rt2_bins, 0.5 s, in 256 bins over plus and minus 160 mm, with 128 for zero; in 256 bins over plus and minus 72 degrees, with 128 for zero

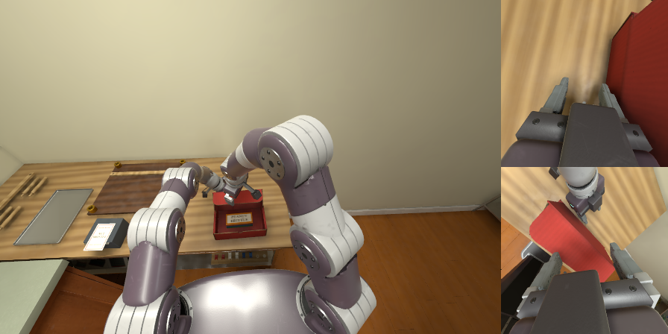R 444 7 246, 28 0 -96, 81 -54 24, 94. L 554 22 43, 0 -56 -83, -100 0 0, 60. Base. Camera 23 -7 851, 67 -6 -74, -9 -100 0

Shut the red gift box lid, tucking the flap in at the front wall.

0 105 136 70 123 135 152 9 125 127 128 128 128 128 93 128 128 128
